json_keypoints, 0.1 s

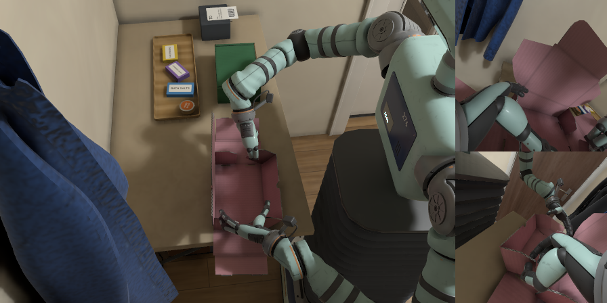R 377 -101 918, -21 0 -98, 0 100 0, 0, tips 15 30 90, 16 42 91, 6 36 57. L 416 84 947, 10 -97 -23, -97 -15 17, 81, tips 12 20 98, 18 -99 99, 3 -99 99. Base. Camera 457 596 1881, 0 -59 -80, -100 1 -1
{"right": {"points": [401.7, -100.7, 1035.6, 376.8, -110.9, 918.3, 376.9, -90.9, 918.2], "thumb": [14.6, 30.3, 90.0], "index": [16.4, 41.8, 91.0], "middle": [5.8, 36.5, 56.6]}, "left": {"points": [403.6, 200.2, 974.4, 367.1, 76.7, 955.9, 465.0, 91.3, 938.3], "thumb": [12.4, 19.5, 98.4], "index": [17.7, -98.5, 99.1], "middle": [3.0, -99.0, 99.1]}, "base": [0.0, 0.0, 0.000]}

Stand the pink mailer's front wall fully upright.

{"right": {"points": [414.9, -100.6, 1027.0, 389.9, -111.0, 909.6, 390.0, -91.1, 909.5], "thumb": [16.7, 45.4, 80.7], "index": [19.4, 27.0, 79.9], "middle": [5.8, 36.5, 54.9]}, "left": {"points": [406.0, 200.4, 966.8, 368.7, 76.8, 950.8, 465.9, 91.2, 929.0], "thumb": [12.6, 20.2, 97.6], "index": [17.6, -98.5, 99.1], "middle": [-12.5, -101.8, 97.1]}}
